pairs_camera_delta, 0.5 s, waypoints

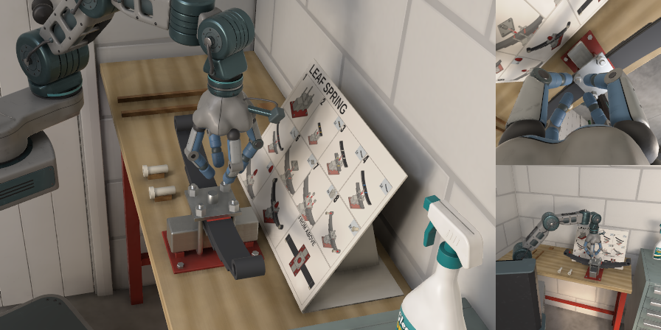R -44 4 1346, -3 83 55, -93 17 -31, 35, tips 0 -28 157, 26 0 156, 0 26 157, -27 0 157. Base. Camera 913, 5 -83 -56

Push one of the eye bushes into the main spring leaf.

position x=-83 y=-43 z=+20 rotation rx=-14.0 ry=-30.1 rz=-29.3 grip=+14 thumb thumb_x=+0 thumb_y=-6 thumb_z=+0 index index_x=+8 index_y=+0 index_z=+0 middle middle_x=+0 middle_y=+8 middle_z=+0 ring ring_x=-7 ring_y=+0 ring_z=+0 | base forward=+0 left=+0 turn_left=+0.0
